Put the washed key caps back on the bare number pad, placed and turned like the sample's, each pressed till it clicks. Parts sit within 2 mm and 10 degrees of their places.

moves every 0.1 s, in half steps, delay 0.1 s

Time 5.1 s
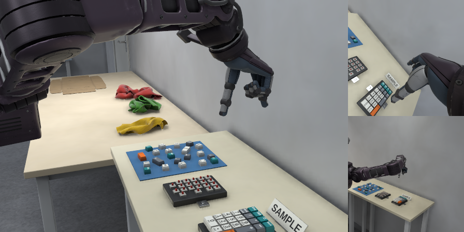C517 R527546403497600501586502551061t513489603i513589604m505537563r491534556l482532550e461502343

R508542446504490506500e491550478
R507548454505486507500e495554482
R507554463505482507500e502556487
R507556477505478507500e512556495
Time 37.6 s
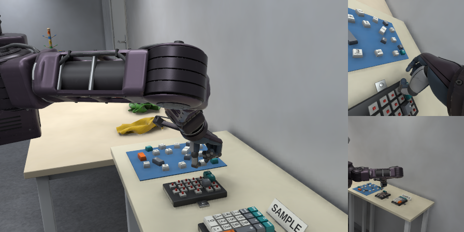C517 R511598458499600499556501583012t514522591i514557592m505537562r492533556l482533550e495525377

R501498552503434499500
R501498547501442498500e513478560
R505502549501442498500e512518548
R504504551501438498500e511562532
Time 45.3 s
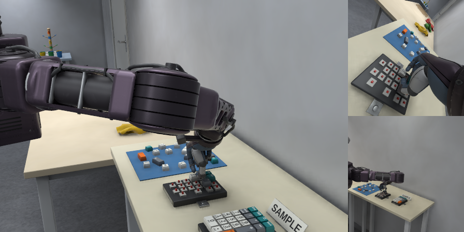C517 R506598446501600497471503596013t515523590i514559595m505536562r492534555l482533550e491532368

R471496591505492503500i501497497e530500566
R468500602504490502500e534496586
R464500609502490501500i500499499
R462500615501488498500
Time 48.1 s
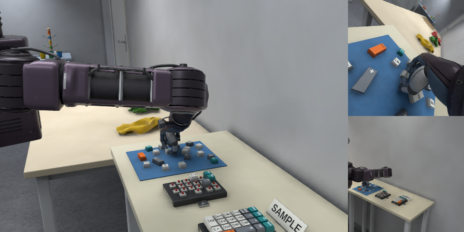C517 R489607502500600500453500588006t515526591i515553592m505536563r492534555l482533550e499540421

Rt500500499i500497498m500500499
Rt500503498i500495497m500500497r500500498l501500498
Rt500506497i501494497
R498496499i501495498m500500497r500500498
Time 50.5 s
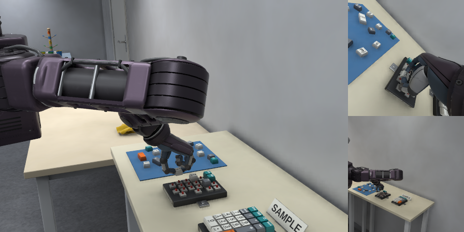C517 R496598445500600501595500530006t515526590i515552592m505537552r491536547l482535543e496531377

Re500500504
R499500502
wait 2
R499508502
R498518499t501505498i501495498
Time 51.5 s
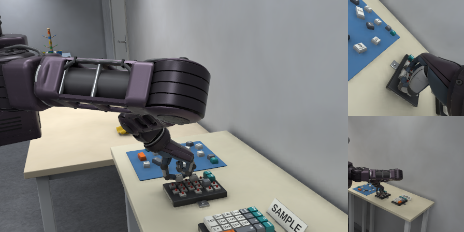C517 R496601444500600500596500529007t515525590i515552592m505537553r491536547l482535543e496531379

Rt500501500i500499500l501500500
Rt500499500i500501500m500500499r500500499l500501499
Rt500497500i500503500
Rt500497500i500504500m500500499
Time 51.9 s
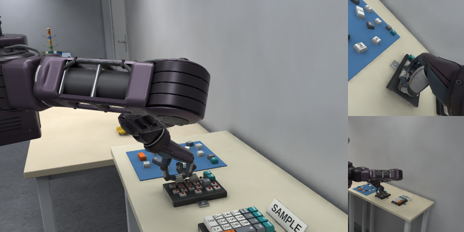C517 R496602444500600500596500530007t515525591i515552592m505537554r491536548l482535543e496531379

hold
hold
Ri499503501
R499498502t500501500i499504501
R496490500497502505500
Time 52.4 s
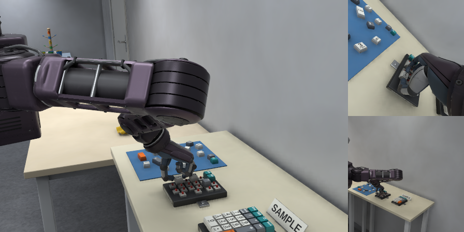C517 R496602444500600500596500530011t515522591i515553591m505537553r491536547l481536543e496531379

R488482497496502509500
R477484493497500512500m500499502r500500501l500500501
R471496490497500512500m500500505r500498503l501498504
R478508491i500499500m500500506r500499505l501499503
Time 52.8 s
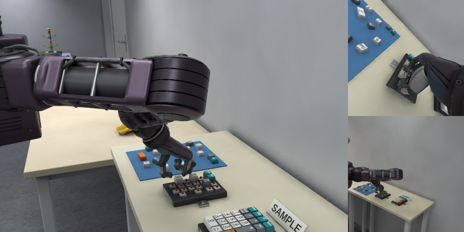C517 R494599443495600499596505529012t515523591i514557592m505537553r491536547l481536543e496530378

R488516497498500504500m500500505r500499503l501498504
R496518500m500500504l500500502
R497520501i500501501r500500502
Rm500500502l500500501
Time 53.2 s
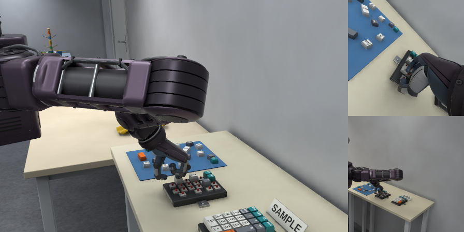C517 R491601442493600498595508529011t515523591i515555590m505537560r491534551l482533547e496530377

Ri499502503
Ri499503504r500500502
Rl501500501
Ri499503505
R496506500t499491500i498515504r500500501
R496494500498500499500t498490500i497517504l500499501
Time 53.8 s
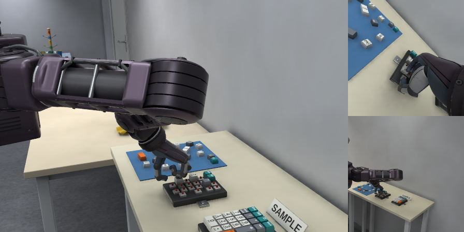C517 R491601442493600499596507529010t515523591i515555589m505537562r491534554l482533549e496531377

R499486511500496496500t498492501i497518504e505488509
R506482529502488492500t499497500i498514502m500500501
R508486553502476492500i500505500
R511490574502468492500i501495498
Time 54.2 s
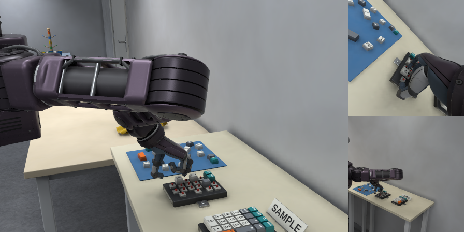C517 R491599444496600499595504532029t513513591i512573593m505537562r491534555l482533550e496529379

R515496592503460495500i501492499
R518498604504456497500i501493499e515484565
R521500613503452499500
R520500619501448498500
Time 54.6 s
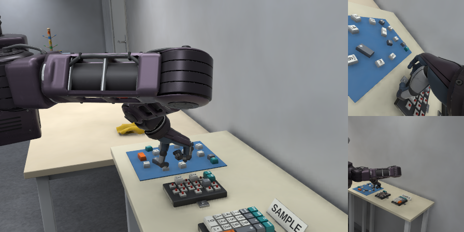C517 R494598460500600500584501554027t513513591i513567592m505537563r492534555l482533550e499527390

R520500619500448500500
R519500616500448500500e502482583
R519500607502452501500e498482577
R517504597503456499500e494484577
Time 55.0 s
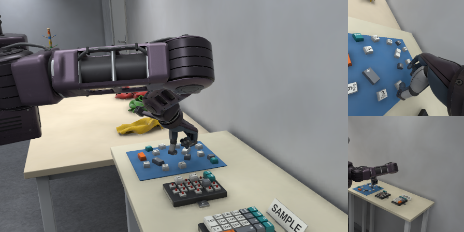C517 R498598483500600499561501579026t513513591i513566592m505537563r491534555l482533550e501524406

R515508583503464499500e492496572
R510512565501472498500
R508512544500482500500
R503508526502488501500
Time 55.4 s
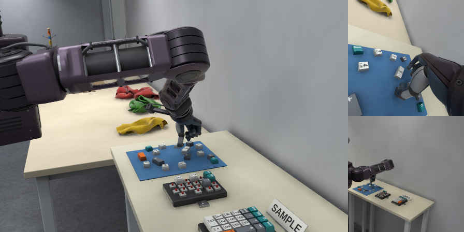C517 R502600499500600499540501592026t513513591i513566592m505537563r491534555l482533550e499522420

R500506513
R497504505
hold
hold
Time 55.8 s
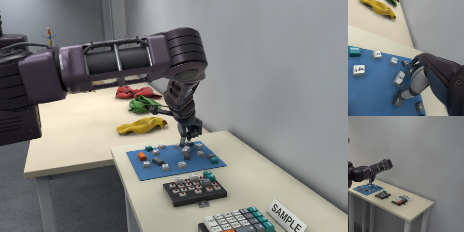C517 R502601503499600500534500594026t513513591i513566592m505537563r491534555l482533550e499523423

hold
R497512501
R497524501
R497528501
R497522501
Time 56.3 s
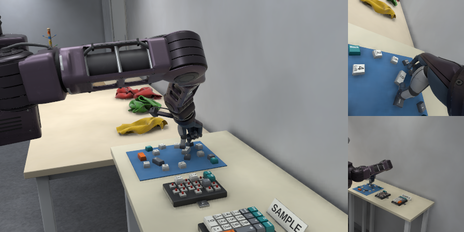C517 R502604503499600500535500594026t513513591i513566592m505537563r491534555l482533550e499525423

R497516501
R497510501
hold
hold
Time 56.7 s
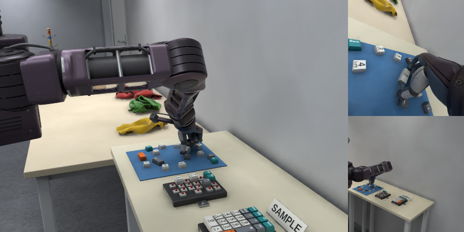C517 R502607503499600500535500594026t513513591i513566592m505537563r491534555l482533550e499528424

hold
Rt501504500i501495500
hold
Ri500495500
Rt500499500i500499500
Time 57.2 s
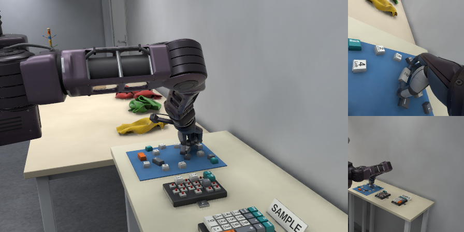C517 R502607503499600500535500594021t514516591i514562592m505537563r491534555l482533550e499528424

Rt499500499i500497499m500500499
Rt500503499i501495498m500500497r500500498l501500498
Rt500506499i501494498
Rm500500497r500500498
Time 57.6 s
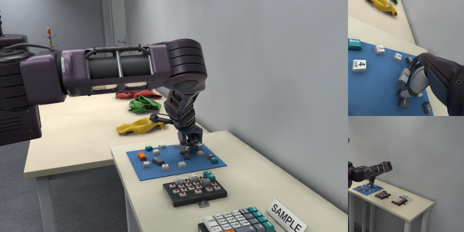C517 R502607503499600500535500594021t513515590i514560591m505537561r492534554l482533549e499528424

R498498499t501508498i501493498m500500497r500500498l501500498
R498494499r500500498
R497478501m500500497r500500498l500500498
R497452501i501492498r500500498l500500498e498458499
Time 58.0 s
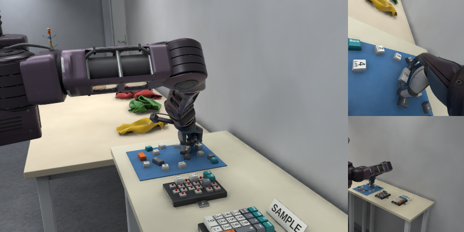C517 R502607503499600500535500594020t514516591i514561591m505537557r492534552l483533547e499528423

R495440491499496497500
R490448471498490499500t500507498m500500498r500500498l500501498
R488468447500484500500e508480437
R485484426500478500500e511500414
